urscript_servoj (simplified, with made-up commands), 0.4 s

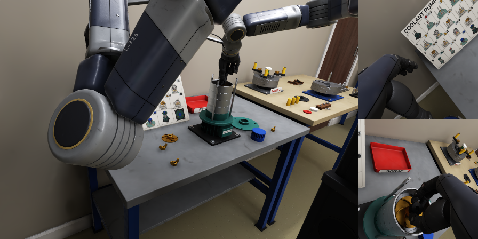R joints 24 80 -105 92 44 -90 114, 521 -127 242, 0 0 -100, 77 -63 0, 17, tips 16 31 124, 24 63 125, 5 64 125, -10 41 63, -21 39 57. L joints 92 41 -67 127 47 -94 8, 383 330 336, 0 0 -100, -100 0 0, 96, tips 15 12 123, 21 -106 124, 4 -106 125, -13 -107 122, -28 -104 102. Torso joints 709. Base. Camera -222 424 491, 80 -40 -43, -41 -91 8
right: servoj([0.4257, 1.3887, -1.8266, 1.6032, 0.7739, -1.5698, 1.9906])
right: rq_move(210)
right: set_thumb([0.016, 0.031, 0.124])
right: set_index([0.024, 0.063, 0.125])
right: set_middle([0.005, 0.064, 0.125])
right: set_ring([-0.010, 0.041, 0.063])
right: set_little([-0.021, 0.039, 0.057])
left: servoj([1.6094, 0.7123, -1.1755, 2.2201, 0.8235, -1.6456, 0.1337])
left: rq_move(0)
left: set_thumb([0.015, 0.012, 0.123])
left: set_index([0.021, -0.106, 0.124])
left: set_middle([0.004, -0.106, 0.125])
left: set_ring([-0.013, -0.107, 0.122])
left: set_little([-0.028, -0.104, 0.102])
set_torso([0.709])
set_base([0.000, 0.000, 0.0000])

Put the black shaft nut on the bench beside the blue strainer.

right: servoj([0.6874, 1.5004, -1.9578, 1.7602, 0.7359, -0.9628, 1.3725])
right: rq_move(250)
right: set_thumb([0.018, 0.061, 0.111])
right: set_index([0.021, 0.046, 0.119])
right: set_middle([0.006, 0.048, 0.118])
right: set_ring([-0.010, 0.040, 0.058])
right: set_little([-0.020, 0.039, 0.054])
left: servoj([1.6060, 0.7153, -1.1730, 2.2196, 0.8247, -1.6467, 0.1363])
